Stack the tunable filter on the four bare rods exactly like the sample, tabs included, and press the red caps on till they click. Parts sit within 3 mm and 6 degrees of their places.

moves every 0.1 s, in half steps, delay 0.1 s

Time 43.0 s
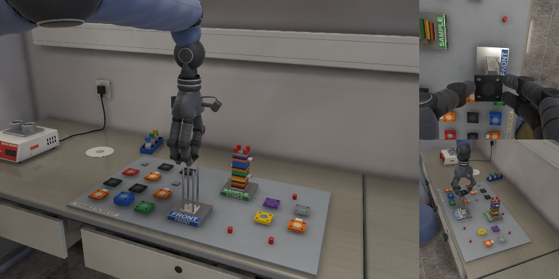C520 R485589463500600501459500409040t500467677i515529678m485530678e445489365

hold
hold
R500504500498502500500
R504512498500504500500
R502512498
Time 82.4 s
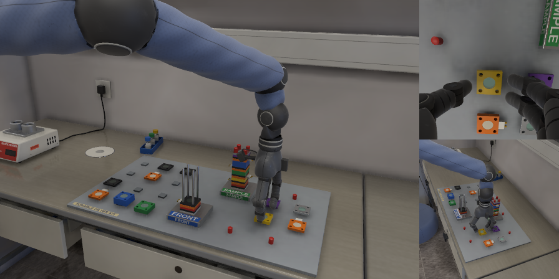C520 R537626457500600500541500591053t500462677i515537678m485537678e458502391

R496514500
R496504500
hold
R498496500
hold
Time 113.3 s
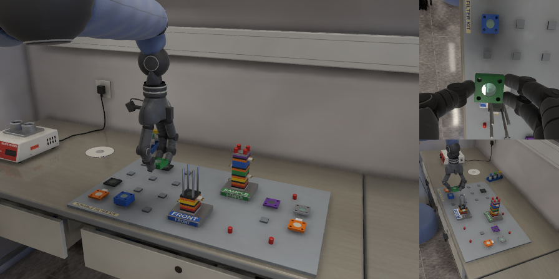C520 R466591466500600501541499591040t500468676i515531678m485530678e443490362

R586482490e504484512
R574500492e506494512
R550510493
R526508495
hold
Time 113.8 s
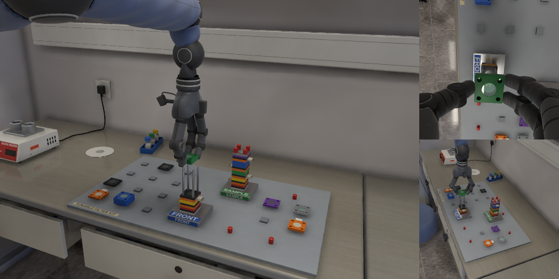C520 R485590463499600501541500591040t500468676i515531678m485530678e445487365

hold
hold
R496506500500498498500
R496514498
R496514498500498500500
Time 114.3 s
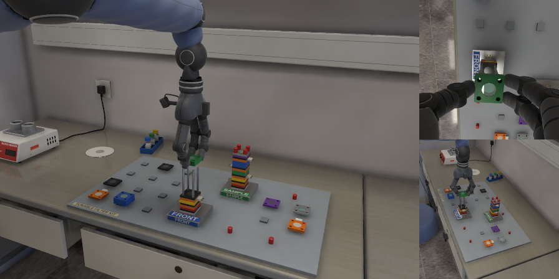C520 R486591463501600501540499592040t500468676i515531678m485530678e445488365

R496510498
R496508500
R498506500
R498502500
hold
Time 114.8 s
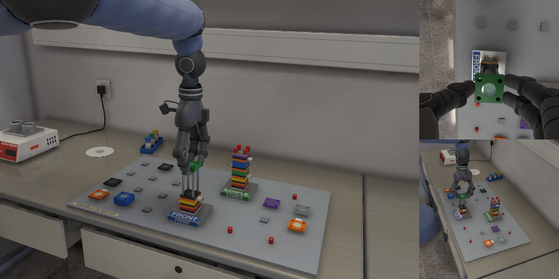C520 R486594463500600501539499592040t500468676i515531678m485530678e445489365

hold
R496510500
R496524502
R498542500
R498552500e506512506
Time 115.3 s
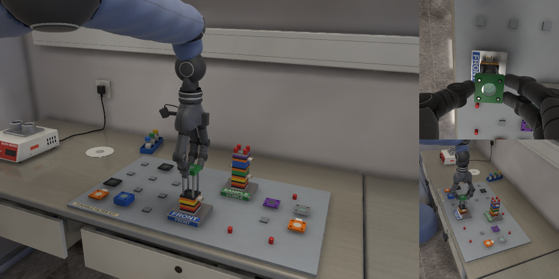C520 R486598463500600501539499592040t500468676i515530678m485530678e446491366

R496556500e506510508
R496550500
R496536500
R498524500
R498508500
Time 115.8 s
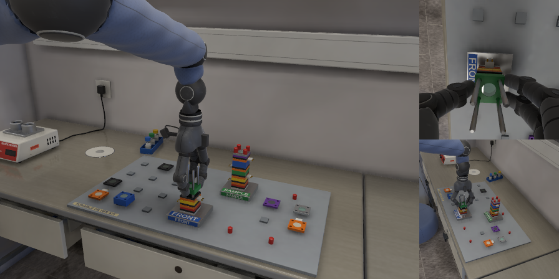C520 R486612463500600500539500592040t500468676i515530678m485530678e447493368

R496500500
hold
hold
Rt500506499i500496499m500495499
Rt500502500i500499500m500498500
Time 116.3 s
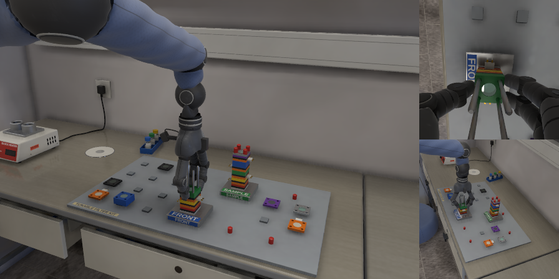C520 R486613463500600501539499592040t500468676i515530678m485530678e447494367

Rt500499500i500501500m500501500
Rt500498500i500502500m500502500
Rt500497500i500504500m500504500
Rt500496500i500505500m500504500
Rt500495500i500505500m500505500
Ri500504500m500504500
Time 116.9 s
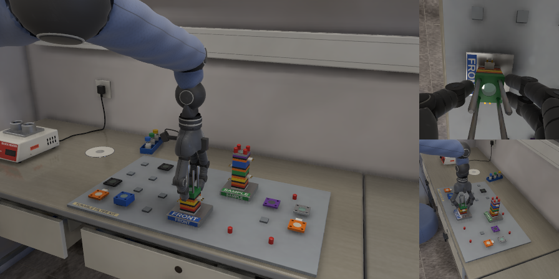C520 R486613463500600501539499592048t500464677i515535678m485535678e447494367

hold
hold
R500492500
R508478496
R520466490
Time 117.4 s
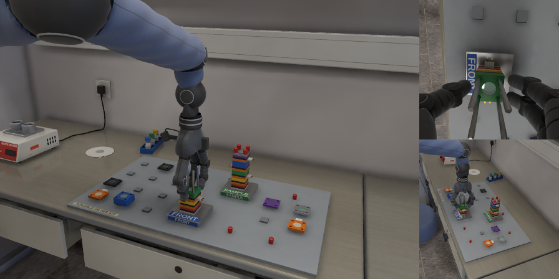C520 R487611463500600501539499592054t500461677i515538678m485538678e447493367

R550474479500492500500
R577490472500484500500e504494510
R587502474500468500500
R584506480500454498500e515510526
R576510484500448498500e517516528
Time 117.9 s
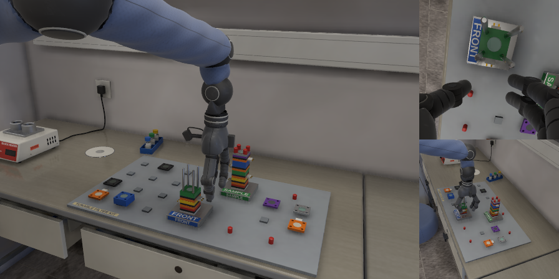C520 R506610457499600501517499599054t500461677i515538678m485538678e448493370

R570512484500448498500e517506532
R570510486500446498500e519494542
R570508488500446498500e519502542
R570508486500446496500e521516542
R570510486500446496500
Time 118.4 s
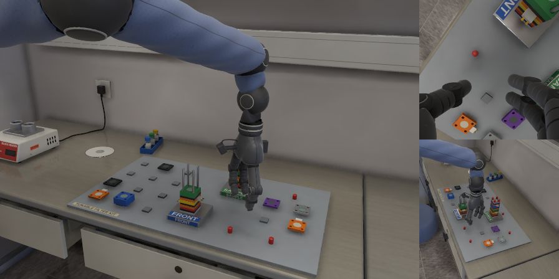C520 R526613453499600501467498594054t500461677i515538678m485538678e453494379

R568510486500448498500
R568510488500448498500e523516557
R570508488498446498500e523524561
R570510486498446496500e523528563
R566510487500448496500e521526564
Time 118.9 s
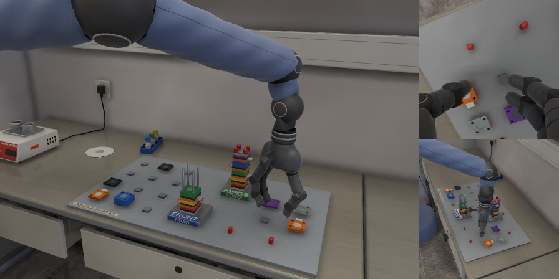C520 R546617449499600500425499566054t500461677i515538678m485538678e458497394

R562510487500452498500
R548506491500462498500
R532500495500474498500
R514498496500486498500
hold
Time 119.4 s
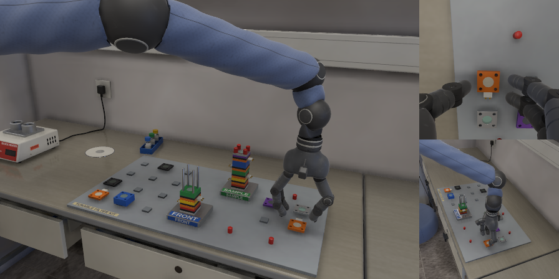C520 R558619447498600501409498540054t500461677i515538678m485538678e461500406

hold
hold
hold
hold
R496514502t500502500i500498500m500498500e506530518
R498530504t500505499i500496499m500496499e508544518
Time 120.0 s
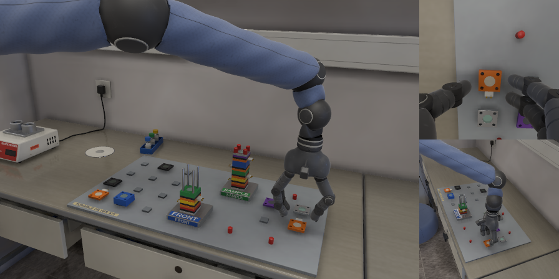C520 R558620447499600501408499540054t500461677i515538678m485538678e461501405

R498540504t500502500i500499500m500498500
R498536504t500499500m500501500
R496524502m500501500
R494514500500502498500m500501500
hold
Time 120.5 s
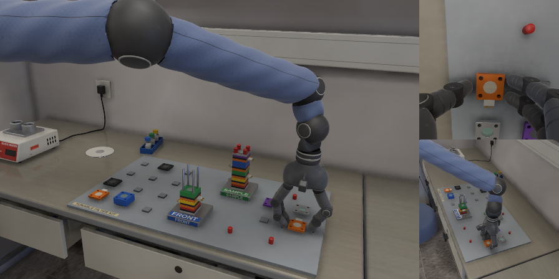C520 R559629448499600500409499540051t500462676i515536678m485536678e462507407

hold
hold
Rt500504500i500496500m500496500
hold
Ri500495500m500495500
R496502500t500505500i500495500m500495500
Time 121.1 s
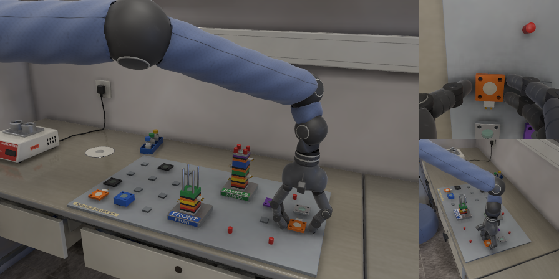C520 R559629448500600500409500541049t500462677i515534678m485533678e462507407

Ri500495500m500495500
Rt500505500
Rt500505500i500495500m500495500
Rt500506500i500495500m500496500
Ri500495500m500495500
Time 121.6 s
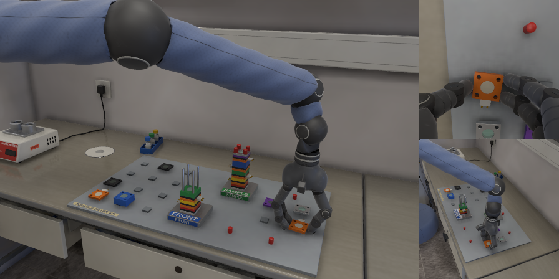C520 R559629448500600500409500541043t500463677i515531678m485528678e462507407

Rt500501499i500495500m500501500
Ri500494500
Rt500505498i500498499m500498499
Rt500508499i500497499m500495499
Rt500508499
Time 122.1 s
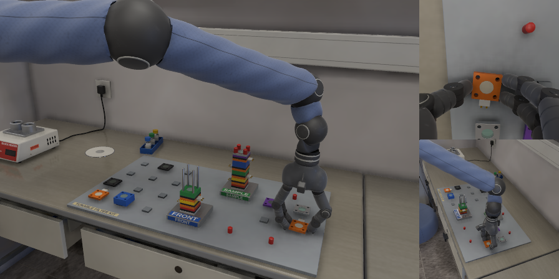C520 R559629448499600500409499541042t500464676i515529678m485527678e462507407

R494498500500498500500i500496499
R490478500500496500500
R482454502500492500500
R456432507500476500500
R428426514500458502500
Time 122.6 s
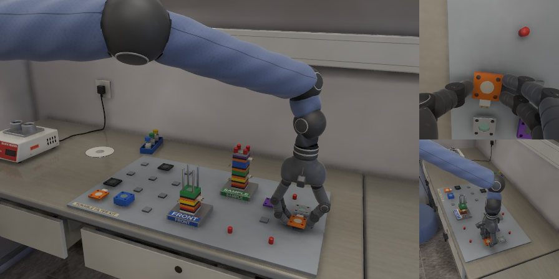C520 R556624448500600500407500536040t500465677i515529678m485527678e461504404

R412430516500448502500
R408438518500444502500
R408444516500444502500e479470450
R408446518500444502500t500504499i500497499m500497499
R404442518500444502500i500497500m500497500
